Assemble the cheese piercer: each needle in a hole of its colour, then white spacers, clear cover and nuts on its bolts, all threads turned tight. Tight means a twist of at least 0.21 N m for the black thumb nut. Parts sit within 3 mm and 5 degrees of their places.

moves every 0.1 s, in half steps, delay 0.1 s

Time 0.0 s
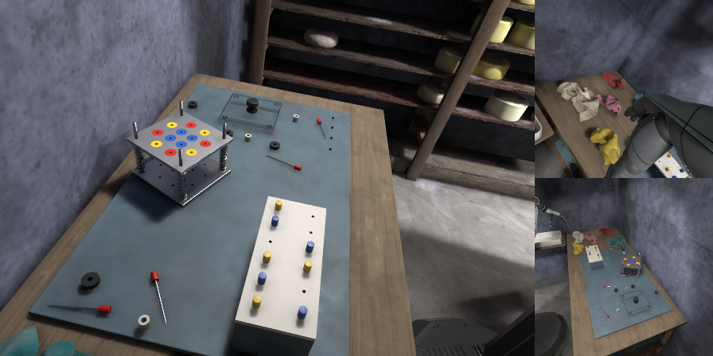C541 R571577257500600500401500488115t519487648i527625649m505626650r484626645e645582304

hold
Rm500498500
Ri497500500m500477498r500488501
Ri495500500m501448482r500451492
Ri493500499m502437455r502431465
Rm502456451r503443438
Rm502482467r504475447
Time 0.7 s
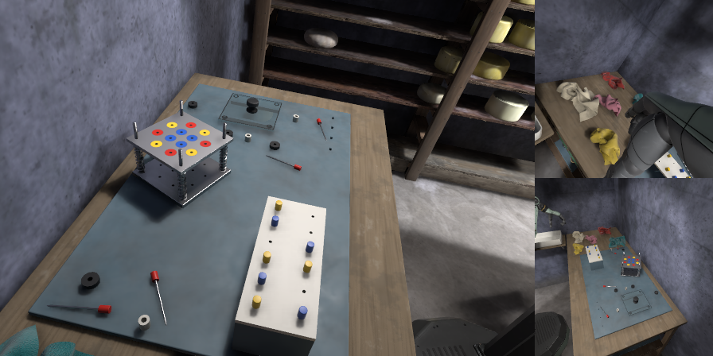C541 R571577257500600500401500488090t519487648i522623649m506570628r483573634e645582304

Rm501496487
Rm500498492r500500492
Rm500500494
B500500498
B500500493
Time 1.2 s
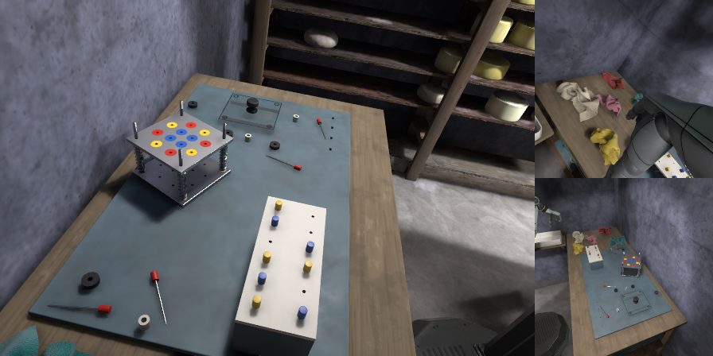C541 R571577257500600500401500488080t520487647i520621650m508552591r487548580e645582304

B500500485
B500500478
R498500504 B500500471
B500500465
B500500459
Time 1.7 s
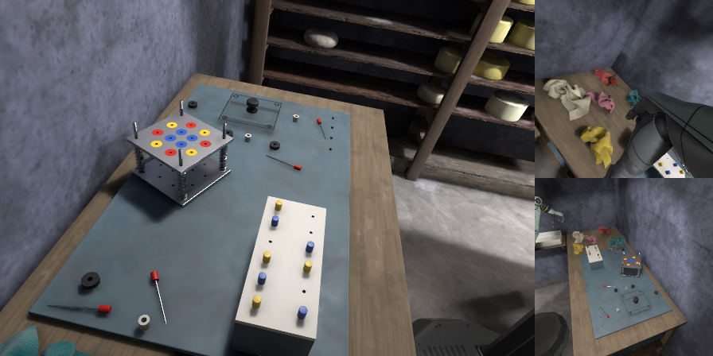C541 R565577267500600500400500494081t520487647i520621650m508553590r487548580e641582309

B500500453
B500500448
B500500444
R500500503 B500500441
B500500438
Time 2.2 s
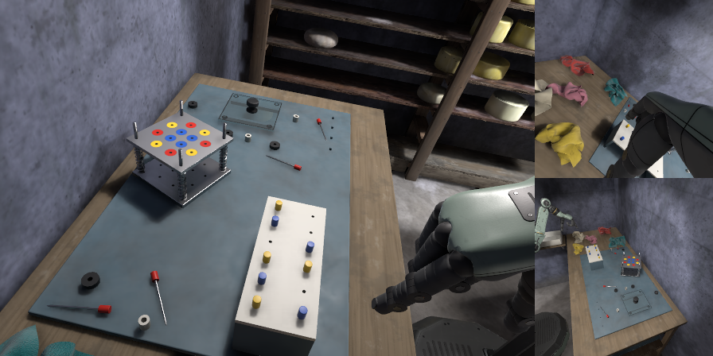C541 R551577298500600500401500513081t520487647i520621650m508553590r487548580e634582325

B500500436
B500500434
B500500433
B500500434
B500500435
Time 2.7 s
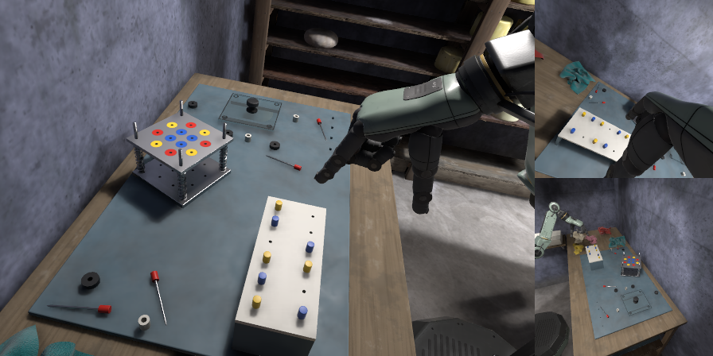C541 R542577342500600500407500537081t520487647i520621650m508553590r487548580e629582347

B500500436
B500500438
B500500442
B500500446
B500500451
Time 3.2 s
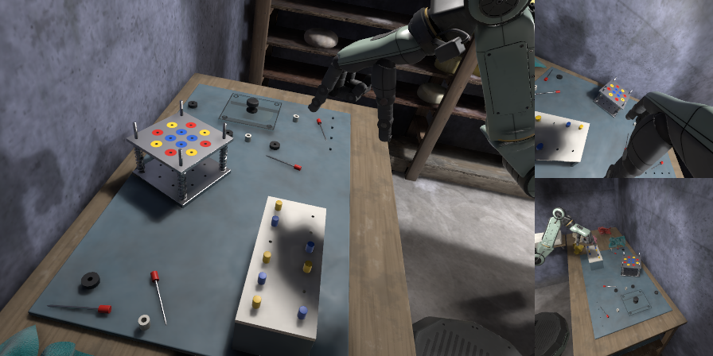C541 R544577386500600500419500558081t520487647i520621650m508553590r487548580e630582370

B500500456
B500500461
R499498498 B500500467
B500500474
R500500497 B500500481
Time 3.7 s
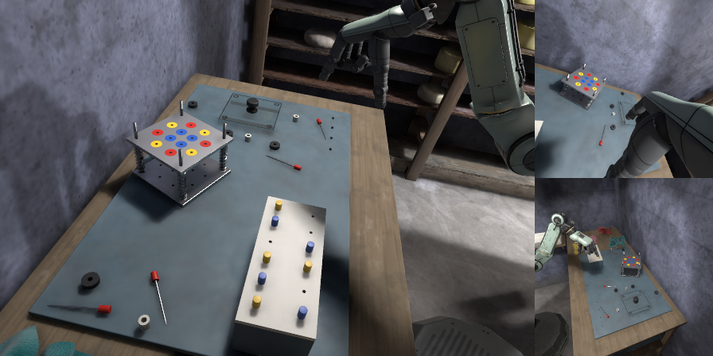C541 R552577414500600500430500571081t520487647i520621650m508553590r487548580e634582384

B500500488
R499500496
B503500504
B509500513
B516500523
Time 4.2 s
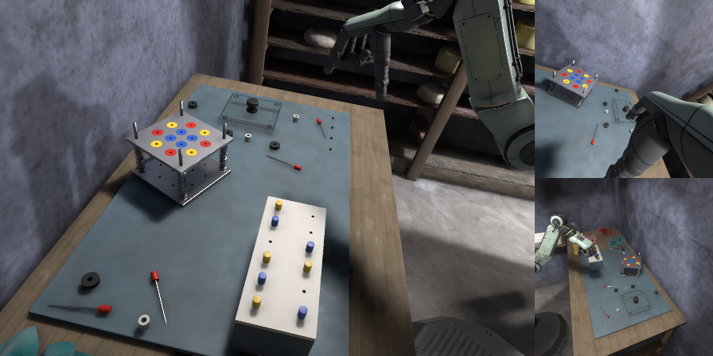C541 R554577420500600500432500574081t520487647i520621650m508553590r487548580e634582387

B523501532
B529501540
R496502498 B535501546
B539502553
B542502559
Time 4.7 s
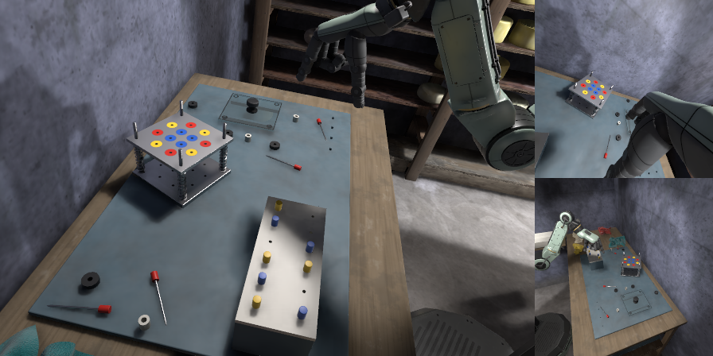C541 R537577407500600500423500564081t520487647i520621650m508553590r487548580e621582386

B544503560
B545503562
B546503562
B546503560
B543502558
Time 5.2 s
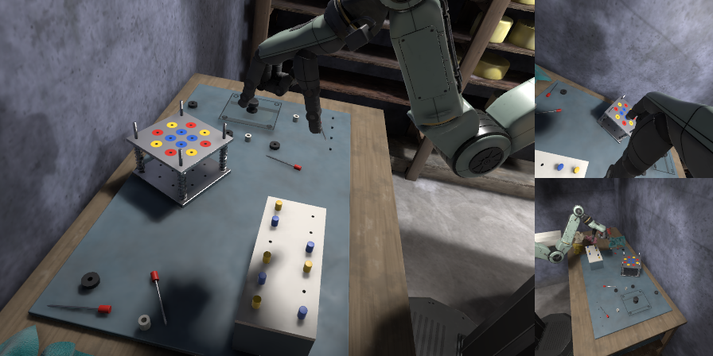C541 R511577378500600500410500544081t520487647i520621650m508553590r487548580e598582377

B540502554
B536502550
B532502544
B526501535
R501498502 B520501525
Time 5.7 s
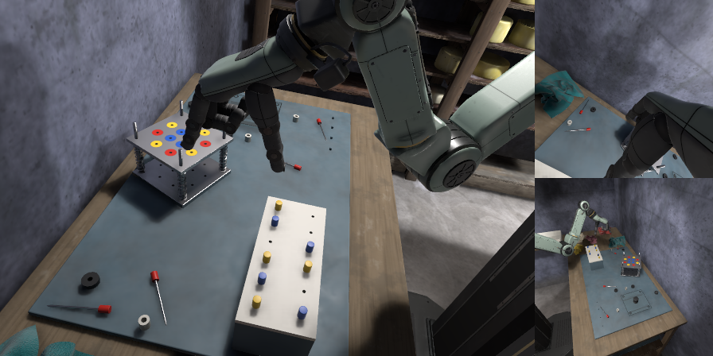C541 R494577349500600500403500525081t520487647i520621650m508553590r487548580e580582366

R502498503 B513501517
R504498505 B506501509
hold
hold
R502498499
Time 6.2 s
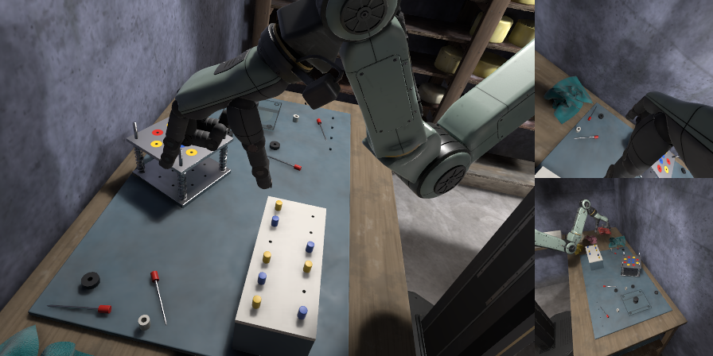C541 R490577342500600500402500519081t520487647i520621650m508553590r487548580e575582363

hold
hold
hold
hold
R494516502500492500500t500501500i499500500 B500500500
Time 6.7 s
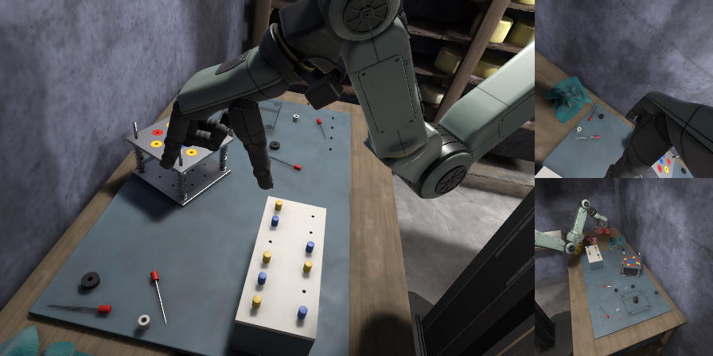C541 R491577341500600500402500519081t520487647i520621650m508553590r487548580e575582363

R481538504500484500500t500504501i500497500
R468562507500478500500t500507501i500493500
R457580510500476500500t500509501i500491500
R456590511498476501500t500510500i500491500
R456592511498476501500t500510500i500491500
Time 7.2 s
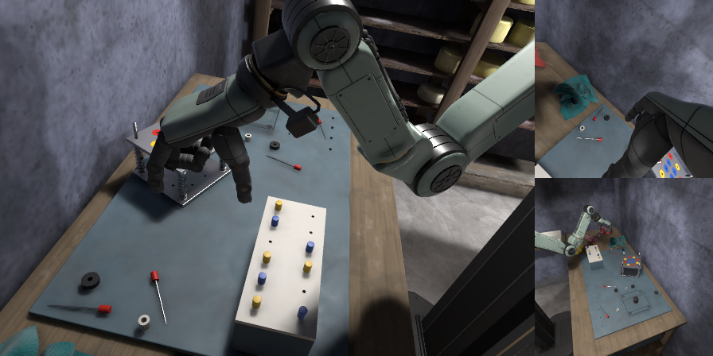C541 R484589342501600501400501504069t520495649i519613650m508553590r487548580e577586368

R454596509498476501500t500510500i500490497
R454594509498476501500t500510499i500490491
R456596511500476503500t500510495i501490487
R457596510500478503500t500511487i502491484
R460594510498478501500t502511482i503491489
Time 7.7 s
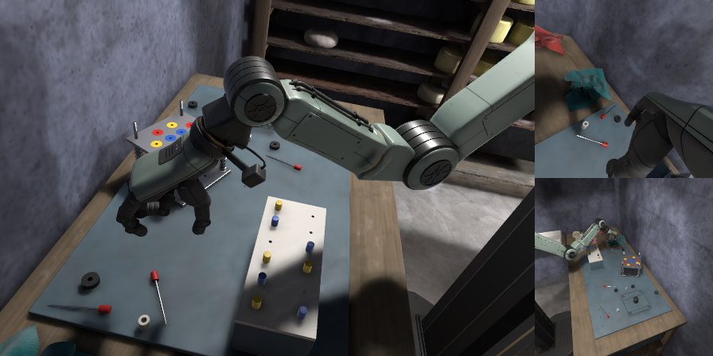C541 R472615345501600501402501481043t520512647i520595641m508553590r487548580e578588375

R465586506497478502500t502508486i502491495
R475568506498482504500t501507492i501491499
R485548504500486503500t500508498i500495500
R494522502t500509499i500495500
Rt500507500
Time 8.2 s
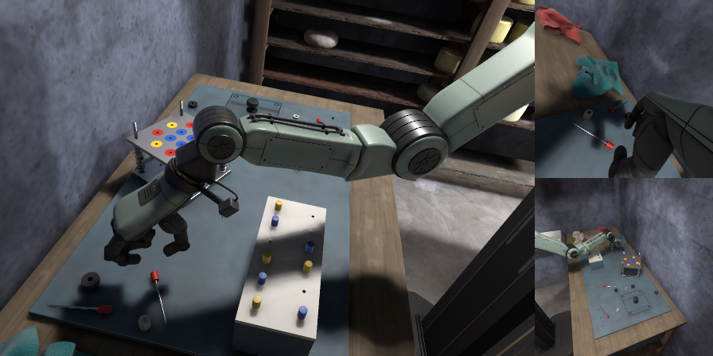C541 R463637346501600500407501463021t522527629i523581630m508553590r487548580e574585378

Rt500501500i500498500
R500500500t500501500
R500502500t500502500
R500512500t501501499i501497499m500500499r500500499
R500526500500498500500t501500500i500499500m500499500r499500500
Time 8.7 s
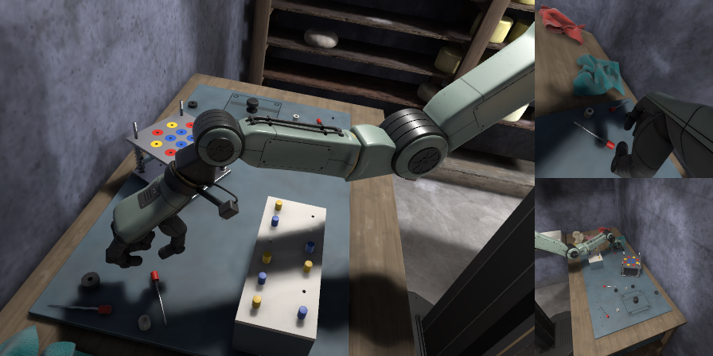C541 R463637346500600500407500463013t522533629i523578630m508553590r487548580e574585378

R500538500t500501500i500501500m500500501r499500500
R501542502i500501500m500500501r500500501
R501540502r501500500
R500534500
R500524500
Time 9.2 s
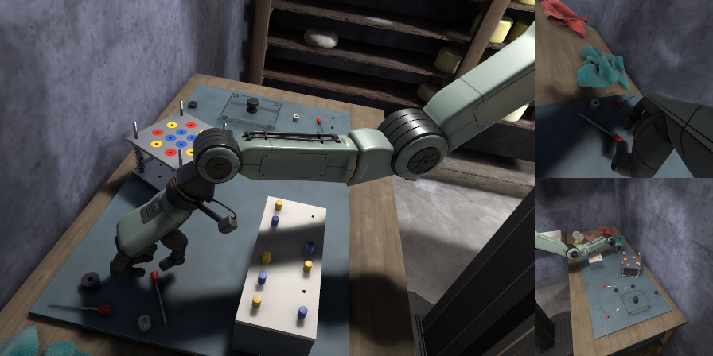C541 R464647347500600500408500462011t522535629i524578630m508552590r487548580e574585378

R500518500
R500510500
hold
hold
hold
Rt500504500i500496500
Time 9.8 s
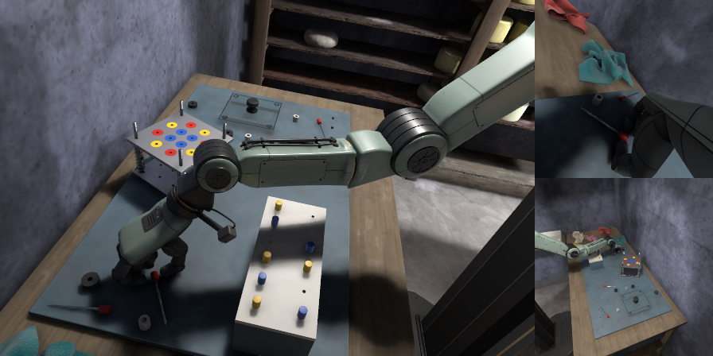C541 R463651346500600500408500462011t522535629i524578630m508552590r487548580e573585378

hold
Rt500504500i500496500
Ri500496500
Ri500496500
Rt500501500i501496500
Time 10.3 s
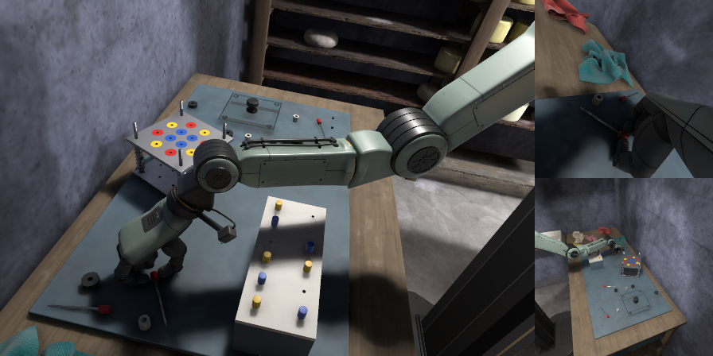C541 R463651346500600500408500462004t522539629i524572630m508552590r487548580e573585378

Rt500503500i501495500
Rt500503500
Rt500500499i499500500
Rt500502498i500498498m500500498r500500498
Rm500499496r500500496
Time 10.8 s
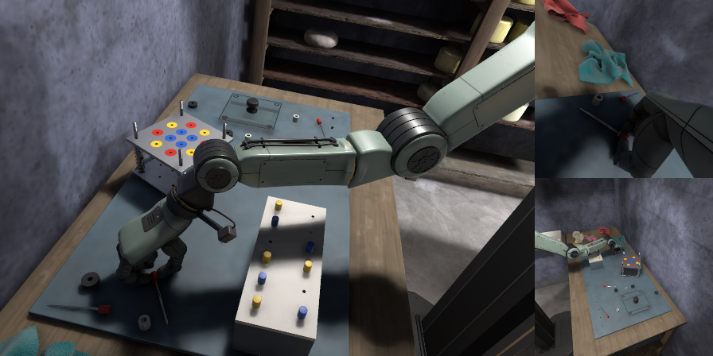C541 R463651346500600500408500462001t522540629i524569631m508552590r487548580e573585378

Rt501504499i501496499
R500492500m500500496r500500496
R500482500m500500496r500500497
R500476500t500504499m500500496r500500497
R501474502m500500496r500500497
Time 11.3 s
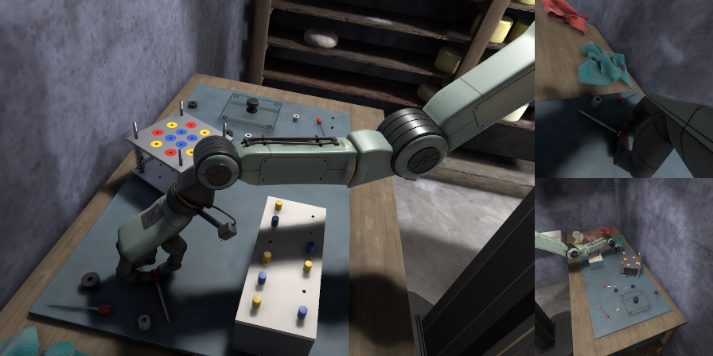C541 R463649346500600500408500462000t522541628i525568631m508552583r487548574e574585378

R502466503500504500500m500500497r500501497
R506456508500512500500i500496498m500501497
R515452516500522500500
R524454525500530500500m500501498r499502499
R530462533502536499500
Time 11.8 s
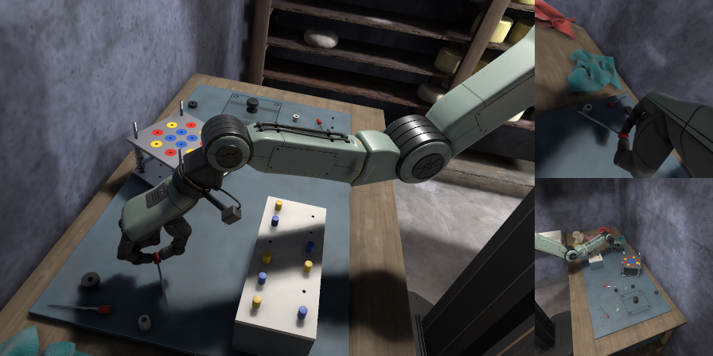C541 R466638349499600500404499474000t522541629i524568631m508553579r487549570e577588379

R533472538502538499500
R537482542502538499500
R538486544500536497500
R539490546500536497500
R542496549502538499500
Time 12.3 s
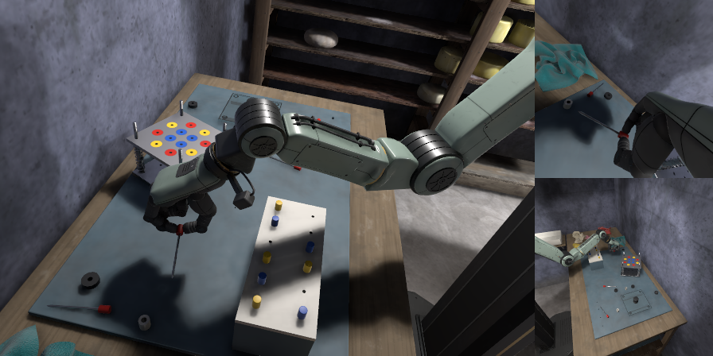C541 R475631360500600499400500509000t522541629i524568631m508553578r486551569e587596380

R543500550502538499500
R543502550502536499500
R544506552502536499500
R544508552502536499500
R544508552502538499500
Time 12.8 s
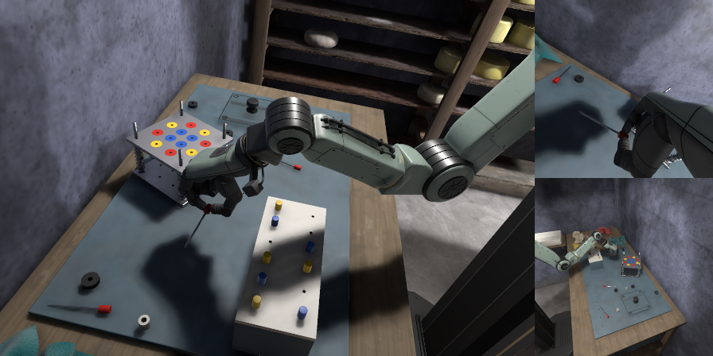C541 R487631375499600500410500543000t522541629i524568631m508553578r486551570e596602382

R544510552502538499500
R544514552500536497500
R544516552500536497500
R544516552502538499500
R543516550502538499500
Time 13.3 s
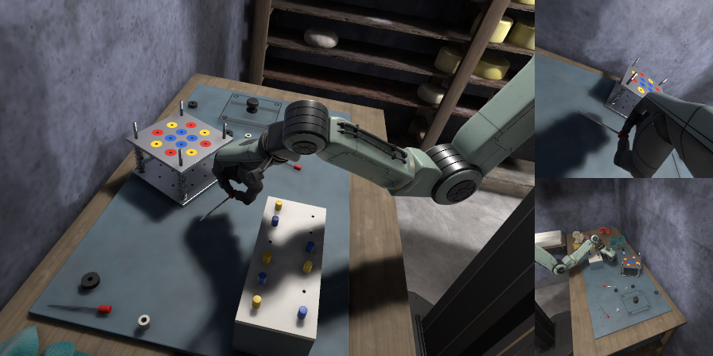C541 R500634389499600499430500572000t522541629i524568631m508553578r486551570e603605384

R543520548502536499500
R540520547502536499500
R539520546500536497500
R538520544500536497500
R534522542502538499500
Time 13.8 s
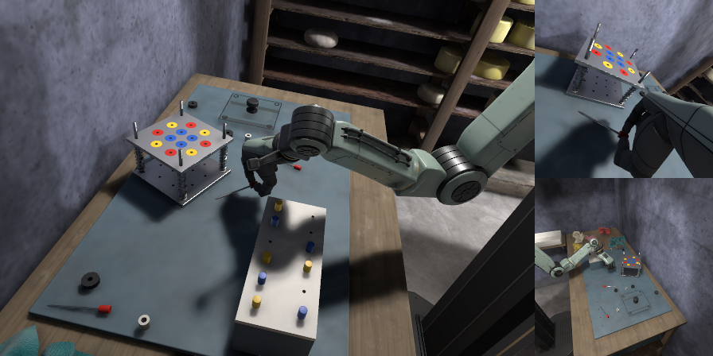C541 R511639402500600500460500592000t522541629i524568631m508553578r486551570e609608387

R533524538502538499500
R527522530502534499500
R520522523500532500500
R511522514500522500500
R504522505502510499500
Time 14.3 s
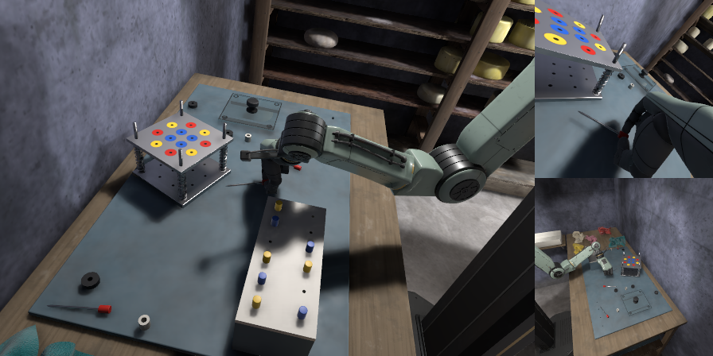C541 R518646411499600500492500600000t522541629i524568631m508553578r486551570e609608388

R500522500
R499522498
R502514499
R500504500
hold
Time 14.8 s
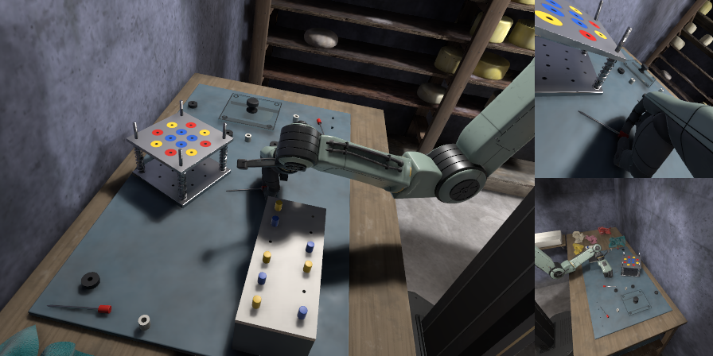C541 R518651411500600501494499600000t522541629i524568631m508553578r486551570e609608388

R500500500
Rt501503499
Rt500501499i500499499
Rt500499500i500501500
hold
Rt500499500i500501500
Rt500499500i500501500
